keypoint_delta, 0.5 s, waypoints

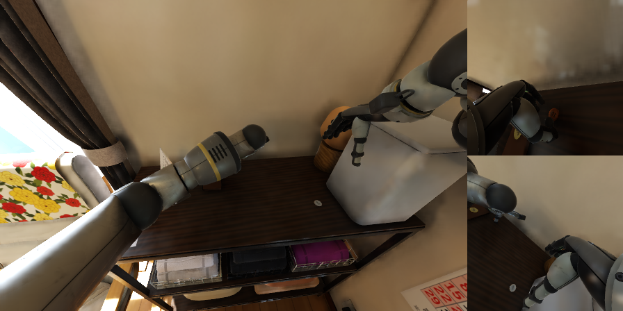R 235 196 282, 0 100 0, -10 0 100, 81, tips 13 -10 103, 18 89 104, 3 90 105, -11 90 102, -24 88 86. L -9 398 440, 0 100 0, 72 0 -70, 16, tips 14 -19 90, 14 -60 92, 5 -36 62, -8 -34 55, -18 -33 50. Camera 417, 0 62 79, 100 0 0

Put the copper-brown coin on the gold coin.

R500500500 L500524502503500497497500503t500501500i500499500m500500500r500500500l500500499
